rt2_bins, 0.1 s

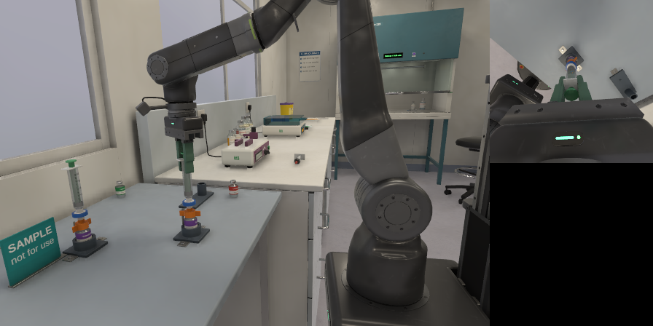R 502 -68 182, 0 0 -100, 75 -67 0, 21. Camera 214 603 355, 20 -95 -23, -98 -20 -4

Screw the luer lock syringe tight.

0 128 128 129 128 128 131 138
